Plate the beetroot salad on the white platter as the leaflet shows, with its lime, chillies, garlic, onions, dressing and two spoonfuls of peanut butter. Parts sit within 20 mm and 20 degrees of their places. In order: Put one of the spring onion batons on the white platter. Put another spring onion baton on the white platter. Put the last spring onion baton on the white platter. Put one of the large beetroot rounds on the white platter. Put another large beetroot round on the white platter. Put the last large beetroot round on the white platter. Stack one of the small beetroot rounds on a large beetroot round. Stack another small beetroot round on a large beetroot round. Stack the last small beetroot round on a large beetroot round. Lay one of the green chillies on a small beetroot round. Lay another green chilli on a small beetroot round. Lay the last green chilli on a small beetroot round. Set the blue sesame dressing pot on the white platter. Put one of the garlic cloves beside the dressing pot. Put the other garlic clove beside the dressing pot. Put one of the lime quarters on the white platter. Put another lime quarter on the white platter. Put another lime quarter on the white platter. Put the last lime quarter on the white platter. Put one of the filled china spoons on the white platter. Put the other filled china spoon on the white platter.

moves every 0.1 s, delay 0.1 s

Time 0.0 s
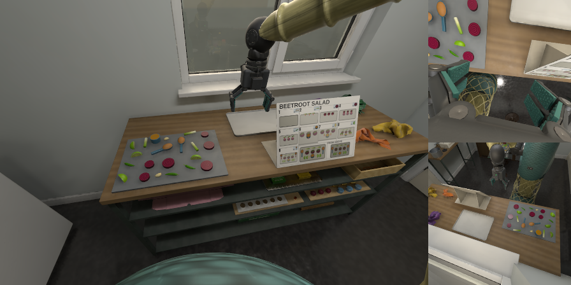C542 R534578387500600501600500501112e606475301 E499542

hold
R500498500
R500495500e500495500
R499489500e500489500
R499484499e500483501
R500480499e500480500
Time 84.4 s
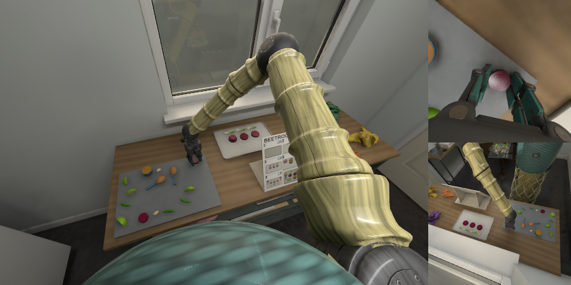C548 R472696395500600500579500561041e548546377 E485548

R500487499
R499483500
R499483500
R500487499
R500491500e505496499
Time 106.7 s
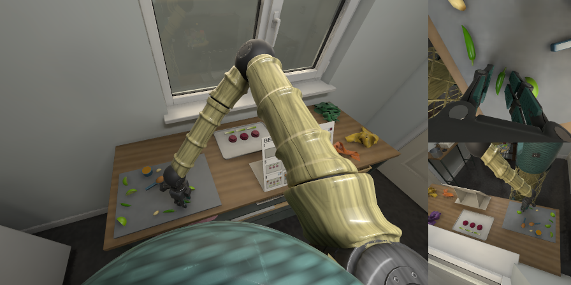C548 R463697333500600500531500595034e531550376 E485548

hold
hold
R500501500
R500498500500500500490
R501498500500500500490
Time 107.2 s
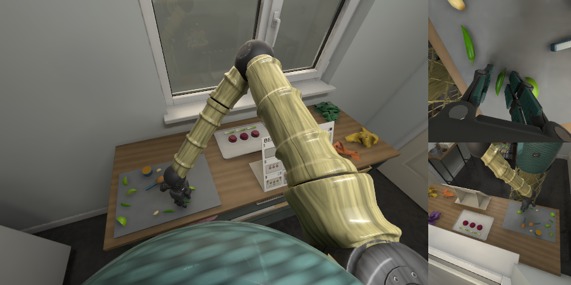C548 R463697333500600500531500595034e531550376 E485548

R500498500500500500480
R500499500
R500500500
hold
R500500500500500499497
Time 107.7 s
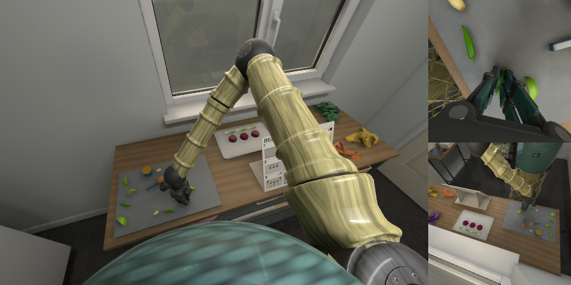C548 R463697333500600500531500595012e531550376 E485548

R500499500e502500501
R500497500500500500500
R500492500
R500488500
R499484499
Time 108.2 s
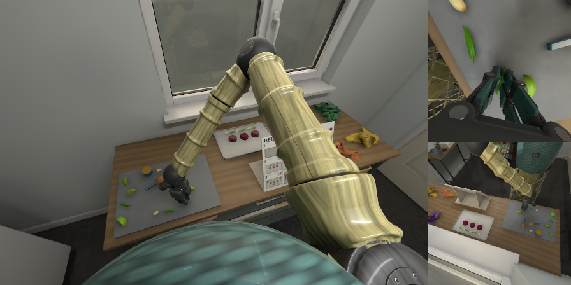C548 R463694333500600500531500595012e532549376 E485548

R499483499
R500487500
R500491500
hold
hold
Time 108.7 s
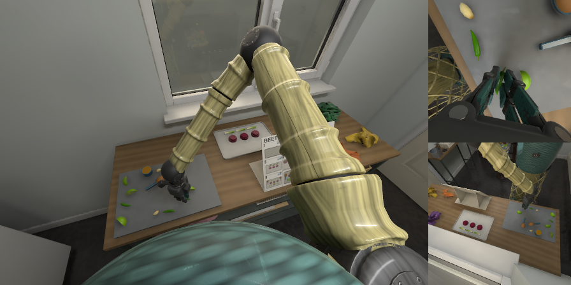C548 R463687333500600500531500595012e534542375 E485548

hold
hold
Re503503501
R501500500
hold
hold
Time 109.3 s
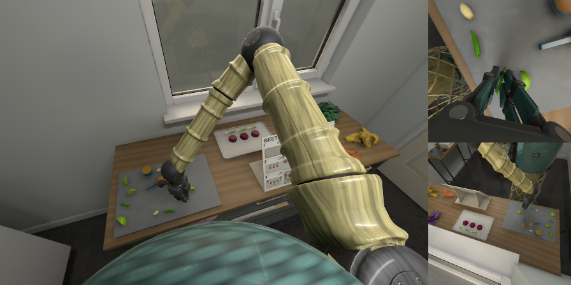C548 R463687333500600500531500595012e535542375 E485548

hold
R502495502
R505489507500499500500
R512486515500497500500
R520487524500494500500e530485499
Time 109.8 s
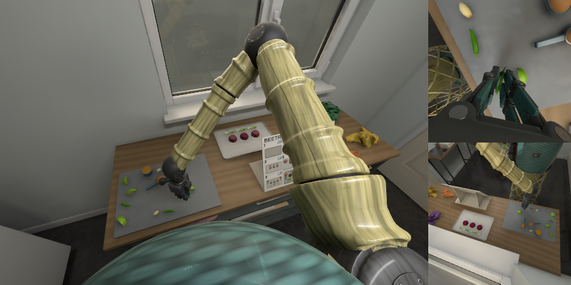C548 R465684336500600500530500596012e537540375 E485548

R527489533500491500500e539487499
R531493539499489500500e542489498
R533496541500488500500e541491497
R533498541500487500500e541495497
R532499541500487500500e539497497
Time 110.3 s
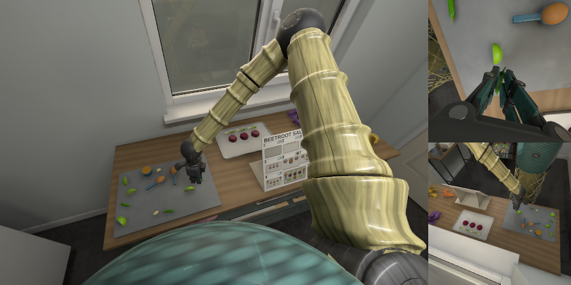C548 R482680358500600500508500600012e561533373 E485548

R533500541500488500500e538499496
R532500541500488500500e536501495
R532500541500487500500e535503495
R532499541501487500500e534503494
R533500541501488499500e534505494
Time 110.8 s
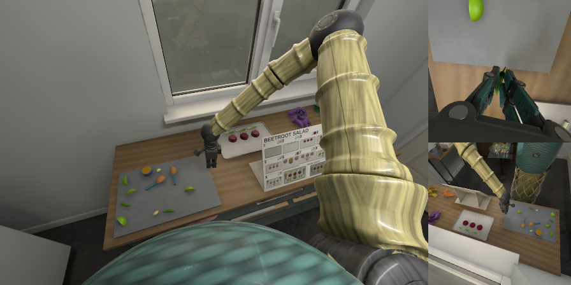C548 R499680378499600499487501599012e578534371 E485548

R533500541501488499500e532508494
R532500542500487500500e530509494
R532500542500487500500e528510494
R533500542501487500500e526511494
R532500541501488500500e522511495
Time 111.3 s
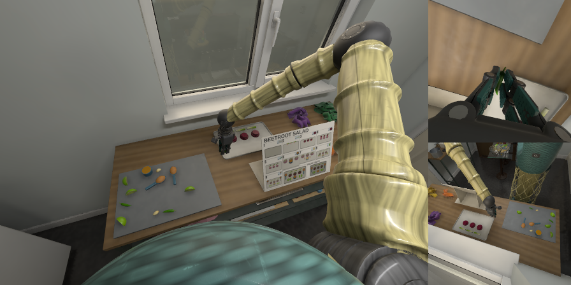C548 R519680404500600500461500592012e599539368 E485548

R532500541500488500500e522513495
R532500541500487500500e519514496
R533500541501487500500e517514496
R532501541501487500500e514515497
R532502541501488500500e510516499
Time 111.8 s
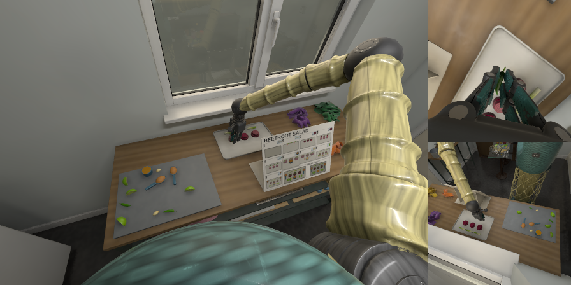C548 R537680427499600499440500580012e609548365 E485548

R531505540501489500500e507516500
R528507536501489499500e504519502
R522511528501492499500e499517504
R515513521501496500500e498516504
R508515511501498500500e497514504
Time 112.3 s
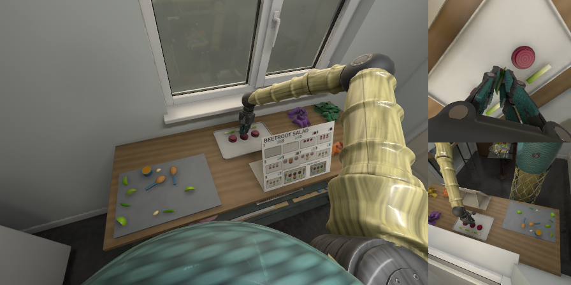C548 R551685444500600499428500570012e610558366 E485548

R503515504
R499512501
R498509500
R499507499
R500504499
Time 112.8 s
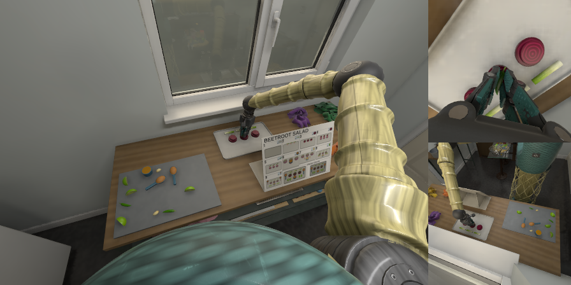C548 R552692445500600500428500569012e609561368 E485548

hold
hold
hold
R500501499500500500504
hold
hold
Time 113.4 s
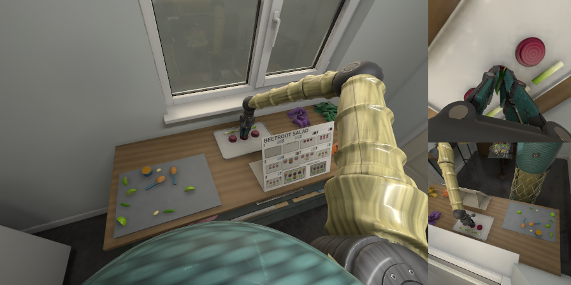C548 R552692445500600500428500569016e609561368 E485548

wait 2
R499498500
R499496500500500500511
R500494500
R500492499
R500491499
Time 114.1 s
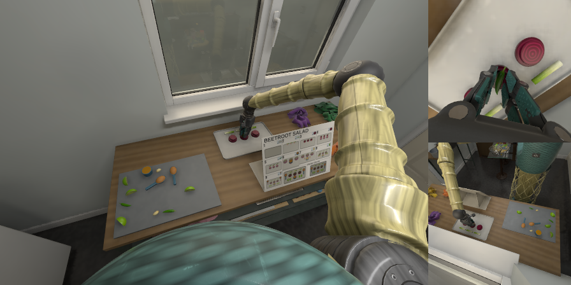C548 R552690445500600500428500569027e609560367 E485548

R499490499
hold
hold
hold
hold
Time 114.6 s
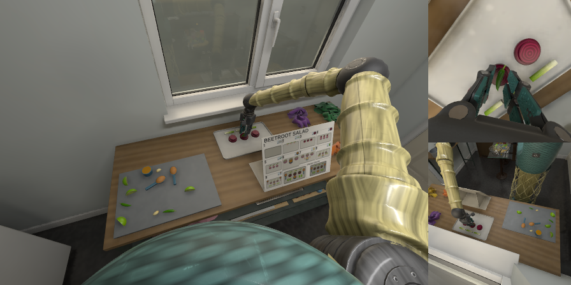C548 R552688445500600500428500569027e610559367 E485548

hold
hold
R499498499
hold
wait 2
R497494498
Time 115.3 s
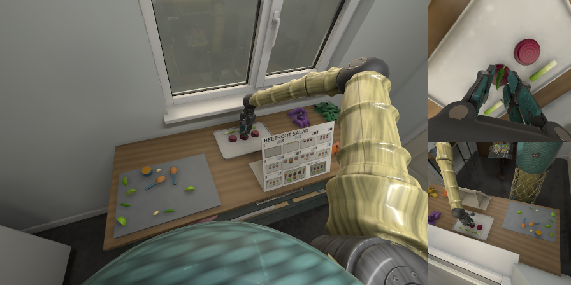C548 R552687445500600500428500569027e610558367 E485548

R493489496500501500500
R486486490
R479488484500502500503e497490500
R469489478500504500500e493488501
R462492473499506500500e487486503
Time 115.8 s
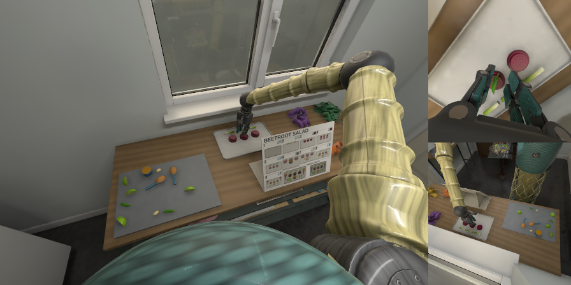C548 R545682440500600500430499571030e609554367 E485548

R458495470499508500500e482486505
R456497468500509499500e478488507
R457499468500509499500
R456499468500508500503
R456499468499508500500e472490507
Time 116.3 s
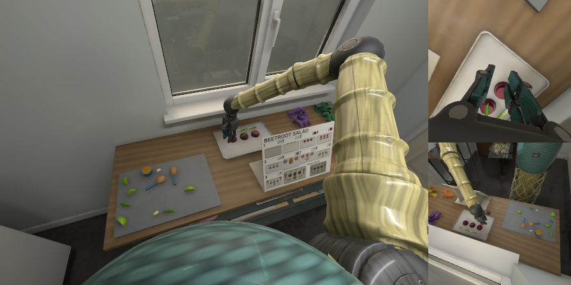C548 R519680422500600501442500582031e596545370 E485548

R455499468499509500504e471492507
R456500468500509500500e468491507
R457500468500508500500e467490506
R456499468500508501500e464493506
R456499469500508501500e463494505
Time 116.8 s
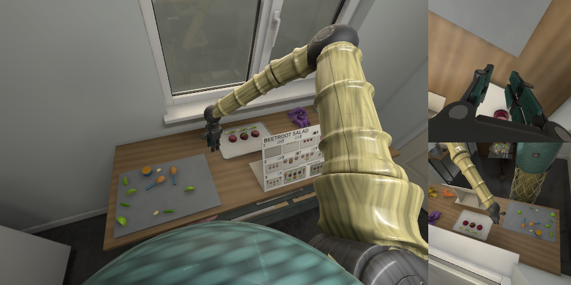C548 R498680406500600500455500589035e581541373 E485548

R456499469500508500500e461494504
R456500468499509500500e460495503
R457500469499509500500e460495502
R457500469500508500500e460497501
R456500468500508500500
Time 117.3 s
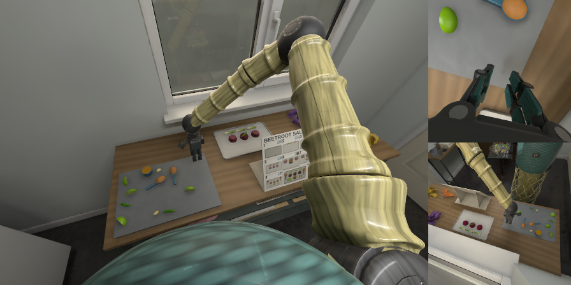C548 R473680388500600500470500595035e559537375 E485548

R457500469500509500500
R455499468500509500500e456497496
R455499468500508500500e458500495
R456500469500508501500e457500493
R457500469500508501500e456500491
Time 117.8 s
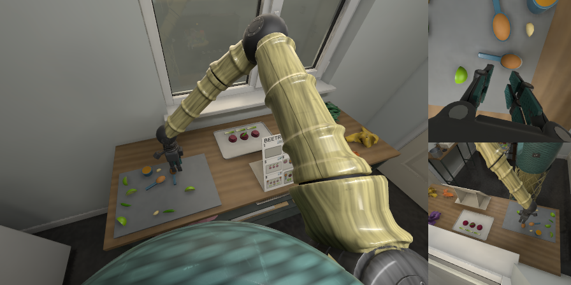C548 R449680371501600500486500599035e535536373 E485548

R456499468500509500500e457501490
R456500468500509500500e457503489
R456500469500508500500e458503487
R456500469500508501500e458503485
R457501469500508501500e459504484
